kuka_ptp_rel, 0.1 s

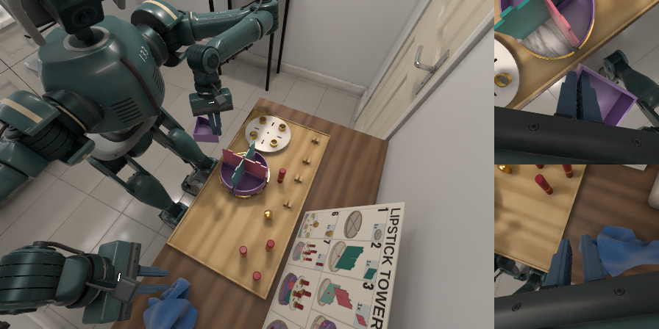R joints 103 84 -84 115 -81 78 1, 437 -349 212, 40 24 -88, 52 -86 0, 14. L joints 96 36 -81 135 -92 83 51, 321 48 158, 19 -24 -95, -76 -65 1, 4. Torso joints 320. Base. Camera 598 -297 701, -23 45 -86, 89 45 0

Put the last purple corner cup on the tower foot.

L: PTP_REL {A1 0.09, A2 1.74, A3 -0.44, A4 0.16, A5 -1.13, A6 1.16, A7 5.24}
L: GRIP(0.0)
